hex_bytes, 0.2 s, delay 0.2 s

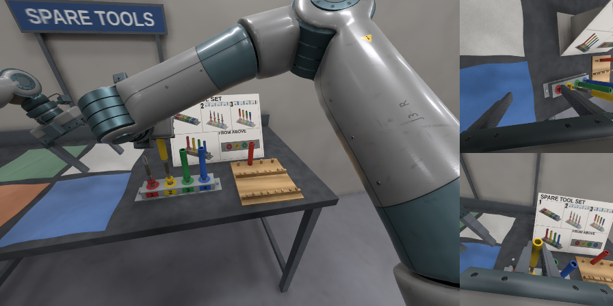R -212 229 469, -14 53 83, 99 0 16, 21. L -426 320 472, 42 91 8, 88 -42 19, 128. Base. Head -11 32. Camera 450, 0 53 85, 100 0 0

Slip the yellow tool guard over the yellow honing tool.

7C27FA827800800800E9B800800800800800800000800800800800800
